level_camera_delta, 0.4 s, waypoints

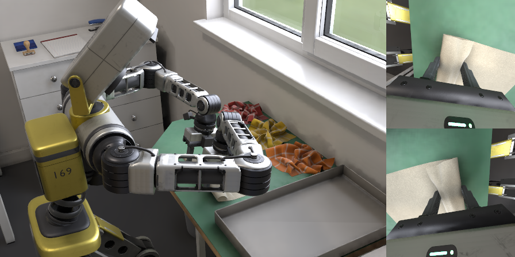R 26 853 1119, -22 97 -10, -88 -24 -41, 50. L -31 853 1238, -22 97 -11, 87 25 42, 50. Base. Camera 875, -3 50 86, 100 5 0

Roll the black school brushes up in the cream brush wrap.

R502493502488501524497 L503493501489500524497
